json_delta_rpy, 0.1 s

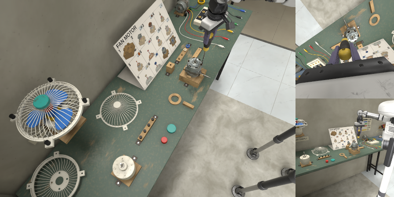R 719 -91 273, 0 -1 -100, 29 96 -1, 31. Base. Camera 563 596 913, 31 -39 -87, -84 -53 -6

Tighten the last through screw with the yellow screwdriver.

{"arm": {"position": {"x": -0.1, "y": -0.6, "z": -0.1}, "rotation": {"roll": 0.2, "pitch": -0.2, "yaw": -12.8}, "grip": 0.19}}
